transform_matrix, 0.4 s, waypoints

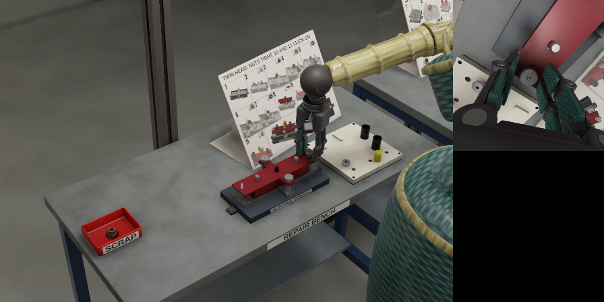R 609 -216 92, 0 0 -100, 97 24 0, 38. Base. Camera -318 967 1211, 59 -54 -60, -68 -73 0
matrix: -0.240 0.971 0.000 0.609 0.971 0.240 -0.005 -0.216 -0.004 -0.002 -1.000 0.092; gripper: 0.038
base: 0.000 0.000 0.000

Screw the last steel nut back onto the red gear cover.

matrix: -0.344 0.939 -0.001 0.607 0.939 0.344 -0.004 -0.217 -0.004 -0.003 -1.000 0.111
